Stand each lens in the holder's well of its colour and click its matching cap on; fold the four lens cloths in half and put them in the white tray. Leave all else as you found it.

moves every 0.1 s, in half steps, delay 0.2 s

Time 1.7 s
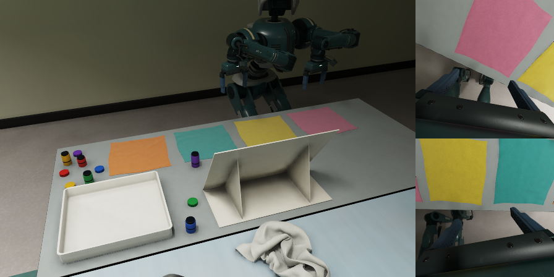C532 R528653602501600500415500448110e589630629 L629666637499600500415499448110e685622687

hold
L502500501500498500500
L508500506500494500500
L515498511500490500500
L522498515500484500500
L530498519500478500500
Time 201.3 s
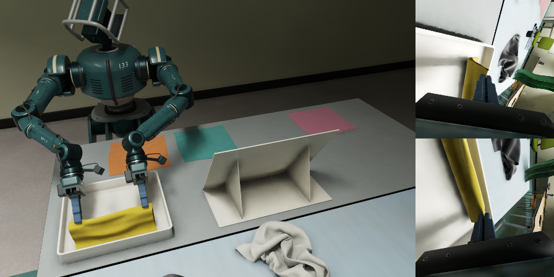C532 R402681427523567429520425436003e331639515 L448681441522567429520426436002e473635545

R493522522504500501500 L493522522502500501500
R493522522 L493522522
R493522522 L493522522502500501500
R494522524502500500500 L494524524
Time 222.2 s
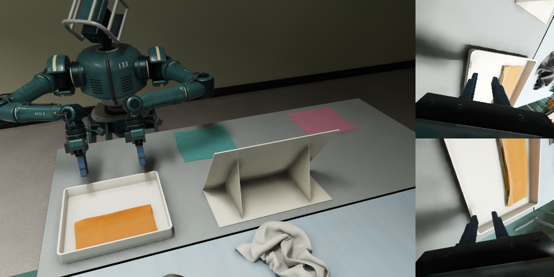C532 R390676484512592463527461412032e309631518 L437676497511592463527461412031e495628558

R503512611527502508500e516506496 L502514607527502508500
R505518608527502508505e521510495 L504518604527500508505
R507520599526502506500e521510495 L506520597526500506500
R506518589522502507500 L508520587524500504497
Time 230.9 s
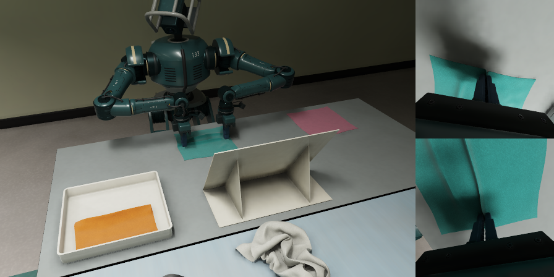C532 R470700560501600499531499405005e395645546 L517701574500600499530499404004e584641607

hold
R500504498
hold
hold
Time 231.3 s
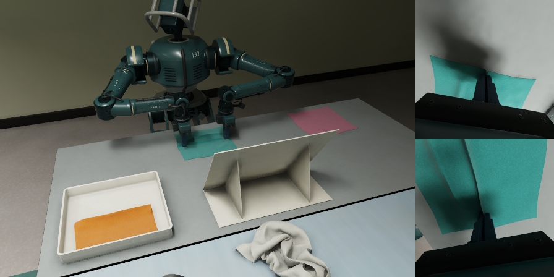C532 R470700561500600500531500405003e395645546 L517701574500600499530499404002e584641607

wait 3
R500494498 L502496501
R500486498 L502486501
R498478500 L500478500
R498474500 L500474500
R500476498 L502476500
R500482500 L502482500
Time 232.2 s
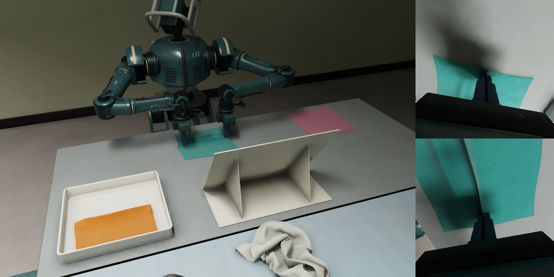C532 R470697561501600500531499405003e395643546 L517698574500600500530500404002e585640607

R500490500 L500490500
hold
hold
hold
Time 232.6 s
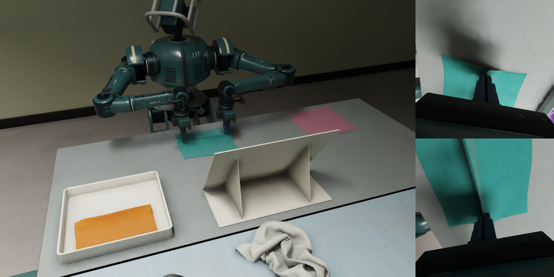C532 R470694560500600500531499405003e396642545 L517695574500600500530500404002e585639607

hold
hold
R498500500
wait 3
R498488499 L500488500
R498474499 L500474500498500500500
R498462500498500499500 L502460500496500499500
R498456500496500499500 L502456501
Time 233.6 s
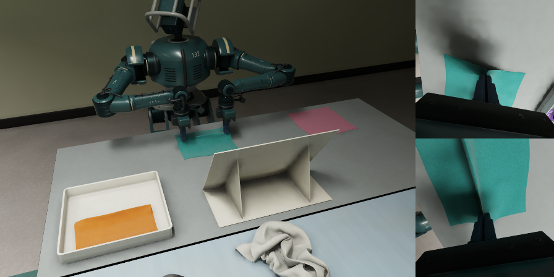C532 R470691560501600500531499405003e395641545 L517692574500600499529499404002e585637607

R498452500 L500452502498500499500e501468498
R498452500498500500500 L500452500498500499500
R500452500496500501500e501466496 L502452500498500499500
R500452498496500499500 L501452498498500499500
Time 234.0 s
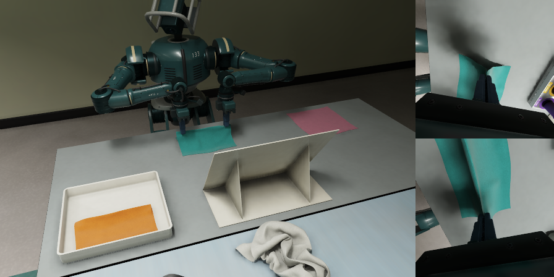C532 R470681561502600497531497405003e395636545 L517682574500600496530496405002e585632607

R501452496496500499500 L503452495495500497500
R500456492496500499500 L502454493495500497500
R501458487491500498500 L504456491491500496500
R503462487487500497500 L505462486486500495500
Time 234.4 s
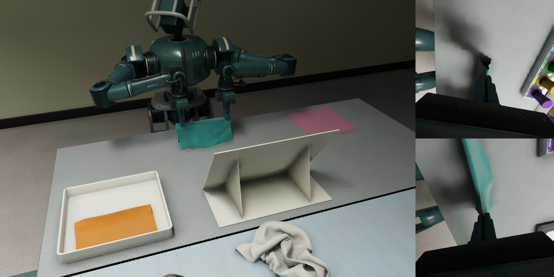C532 R470672560503600494531493405003e396629544 L517672573501600493529493405002e585627606

R504462484483500496500 L506464484484500496500
R506462482483500496500 L506462482484500496500
R505464480484500496500 L506464482484500494500
R504468483487500497500e495464503 L506466482486500493500
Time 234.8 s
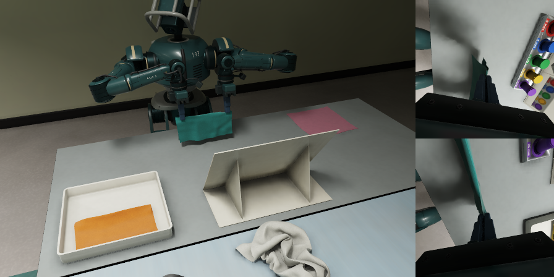C532 R471663557506598483530482406003e396624544 L518664570504598483529483406002e585622606

R502474485489500497500e493460506 L507474486489500497500
R501482489491500498500e495468505 L504482491493500498500
R501490496e497482503
R500498498
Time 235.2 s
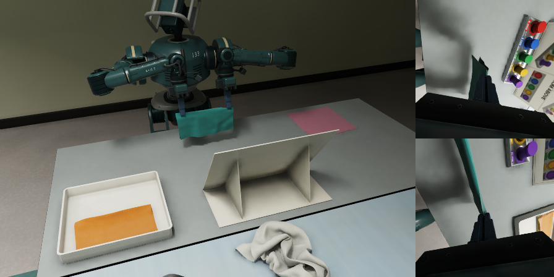C532 R472658554508597475530474408003e395617545 L519658567507597475528474408002e584620606

L502500500
hold
hold
hold
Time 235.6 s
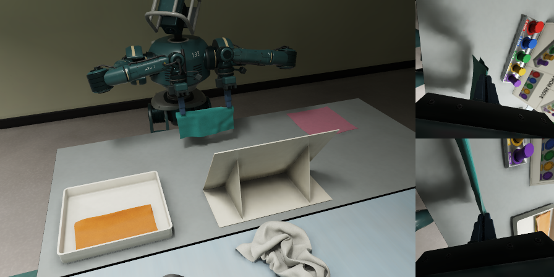C532 R472657554508596475530474408003e395616545 L519657567507597475528474408002e584619606

hold
hold
hold
hold
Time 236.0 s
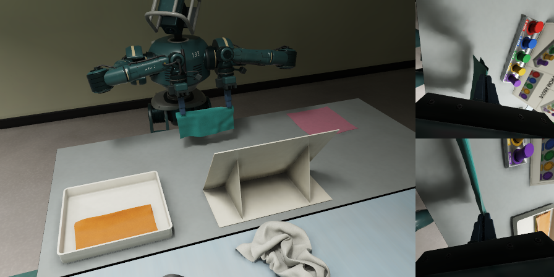C532 R472657554508596475530474408003e395616545 L519657567507597475528474408002e584619606

hold
hold
hold
hold
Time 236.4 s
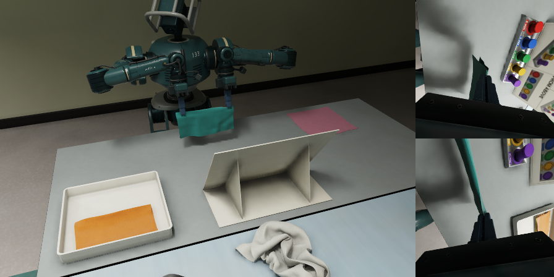C532 R472657554508596475530474408003e395616545 L519657567507597475528474408002e584619606

hold
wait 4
B500499500
B501496500
B501491500
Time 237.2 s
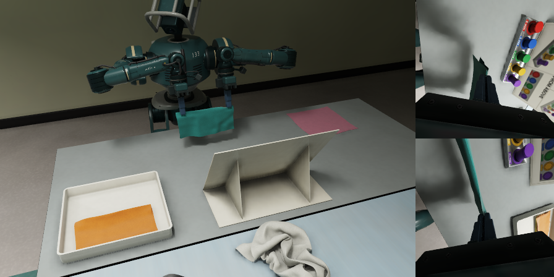C532 R472657554508596475530474408003e395616545 L519657567507597475528474408002e584619606

B502487499
B502483499
B503480499
B503476499
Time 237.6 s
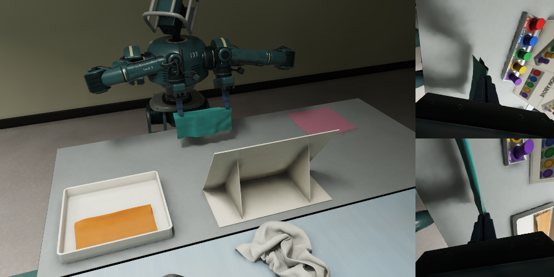C532 R468657552508596475530474408003e390616544 L515657565507597475528474408002e579619604

B504473498
B504469498
B505467498
B505465498
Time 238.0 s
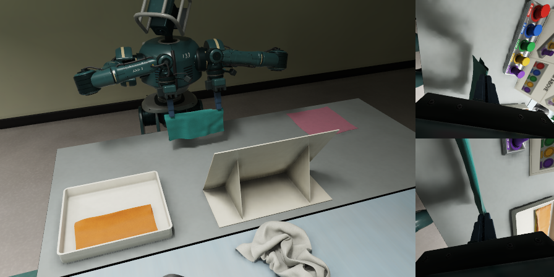C532 R458657548508596475529474408003e379616540 L505657561507597475528474408002e569620599

B505464498
B506462498
B506461498
B506460498
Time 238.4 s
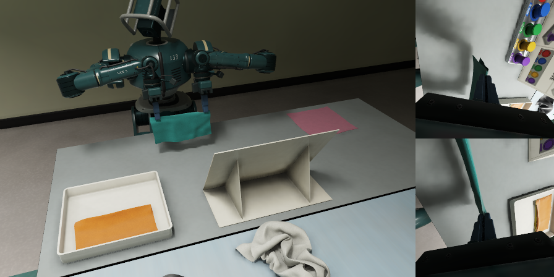C532 R443657542508596475529474408003e365616534 L491657555507597475527474407002e554620593

B505461498
B505462498
B505463498
B505464499
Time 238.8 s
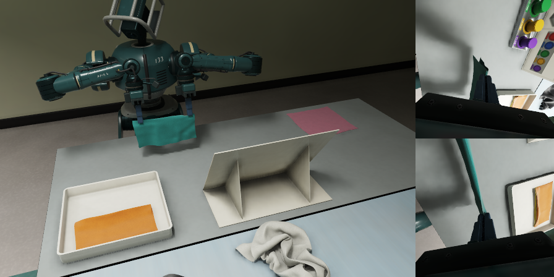C532 R427657536508596475528474408003e348616529 L474657549507597475527474407002e538620586

B505466499
B505469498
B504471498
B504474499
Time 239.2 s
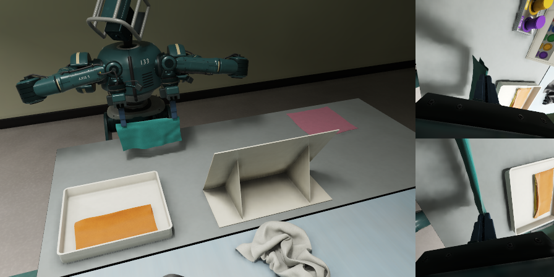C532 R412657531508596475528474408003e334616523 L460657543507597475526474407002e524619580

L500500502 B503477499
B503481499
B502485499
B501490499
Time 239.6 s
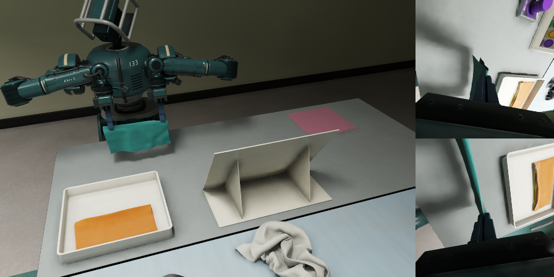C532 R402658527508597475527474407003e324616520 L449658539506597475526474407002e515619576

B501494500
hold
hold
hold
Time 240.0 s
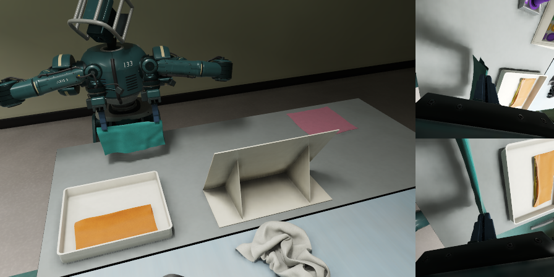C532 R398657525508597475527474407003e321617519 L446657537506597475526474407002e512619575

hold
hold
R500500500 L500500500
hold
R500500498 L500500498
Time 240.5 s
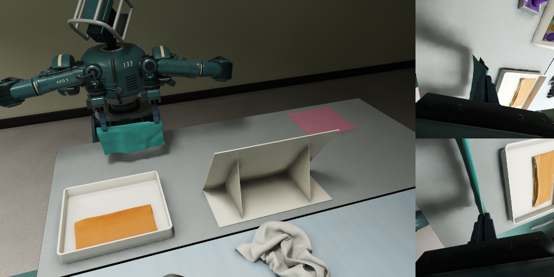C532 R398658525507597475527474407003e322616519 L446658537506597475526474407002e512619575

R497500486 L499500488
R495500472 L496500474498500500500
R493500454498500499500 L493500454498500499500
R490500437496498499500 L491500438495498497500
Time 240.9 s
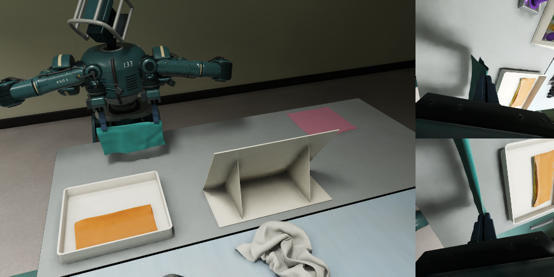C532 R398657523507597475527474407003e321617519 L445657536506597475526474407002e511620573

R486500419493498498500 L486500421495498497500
R485498407493500498500 L484498411494498500500
R483498401493500498500 L484498405493498498500
R483498399494498500500 L485498401493500498500
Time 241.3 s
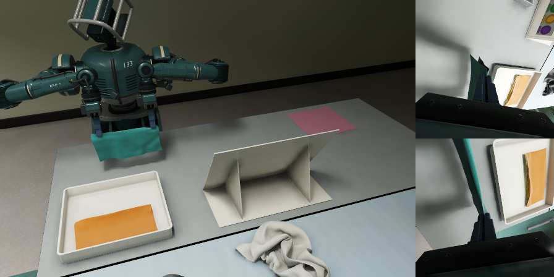C532 R396657509509596472528471408003e316619520 L443657522508596472527471408002e505620566

R482498397492498500500e492502502 L482498397491500498500
R482498397491500498500e496502501 L485498399491498498500
R485500401491500498500e502502500 L485500403491498498500
R488502404493498498500 L488502406493498498500
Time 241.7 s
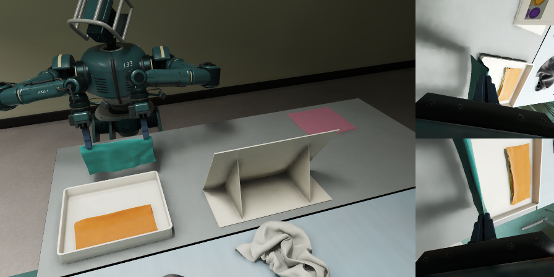C532 R393657488510595469528467410003e314620520 L440657501509594469527467409002e495620557

R492504413493498498500 L493506415493498498500
R498508426494500500500 L498508428493500498500
R502512435494500500500 L504512435493500498500
R506514441494500500500 L507514440493500498500
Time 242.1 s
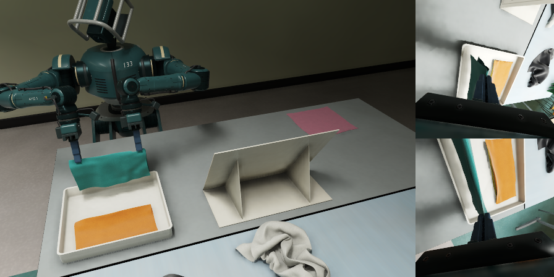C532 R391658469512593466529464411003e318622519 L438658482511593465528464411002e485620551

R508518444493500498500 L509518446
R509518448 L512520449496500499500
R511520454494500500500 L514520451493500498500
R512518458 L514518457
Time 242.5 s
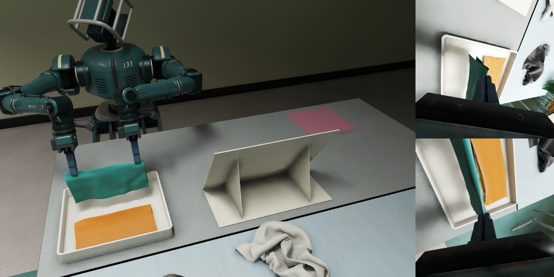C532 R393661456513592462528460413003e323624518 L439661470511592462528461412002e479622548

R511514468496500499500 L512514468
R507510480 L509510479498500499500
R504504491 L506506490
hold
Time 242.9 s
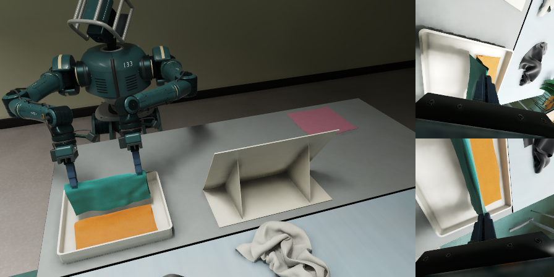C532 R395665449514591460528458414003e328626517 L441665462512591460527458413002e476623546

hold
R500500500
hold
hold
